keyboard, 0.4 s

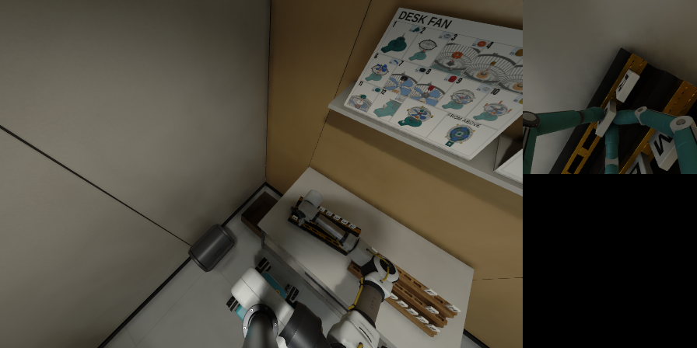R 250 1069 362, 0 100 -2, 55 2 83, 7, tips 0 -14 198, 6 6 198, -5 6 198. Base. Camera 1127, 0 83 56, 100 0 0

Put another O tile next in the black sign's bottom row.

> d1 r22 s1 z28 thumb 0 -18 1 index 17 8 2 middle -17 8 2
